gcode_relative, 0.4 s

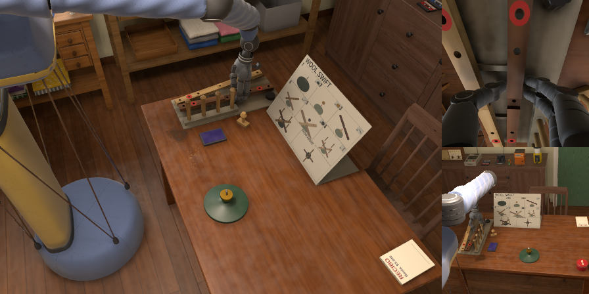R 811 19 797, -18 0 -98, 0 -100 0, 34, tips 0 -29 177, 15 28 178, -15 28 178. Base. Camera 338 -1143 1917, 21 61 -77, 95 -32 1

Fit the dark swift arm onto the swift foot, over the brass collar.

G91 G1 X0.0 Y0.0 Z0.0 A0.0 B0.0 C0.0 S26.5
M100 (thumb) 0.0 5.9 -0.1
M100 (index) 0.0 -6.6 -0.3
M100 (middle) 0.0 -5.2 -0.3
